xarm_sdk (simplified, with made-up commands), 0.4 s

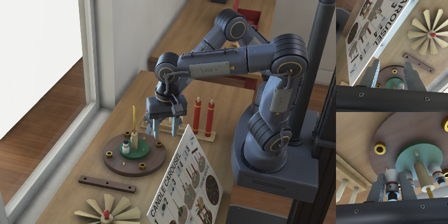R 493 82 866, 31 -13 -94, 39 92 0, 26. L 362 360 1088, 0 0 -100, 87 50 0, 44. Base. Camera 98 1337 1873, 21 -79 -57, -96 -29 4
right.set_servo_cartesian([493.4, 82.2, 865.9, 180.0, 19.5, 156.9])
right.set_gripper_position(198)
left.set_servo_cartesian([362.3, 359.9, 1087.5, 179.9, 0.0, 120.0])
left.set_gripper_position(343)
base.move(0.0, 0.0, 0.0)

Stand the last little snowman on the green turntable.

right.set_servo_cartesian([502.0, 138.1, 838.9, 179.5, 19.6, 158.7])
right.set_gripper_position(0)
left.set_servo_cartesian([363.0, 360.2, 1087.2, 179.9, 0.0, 120.0])
base.move(0.0, -0.1, 0.0)
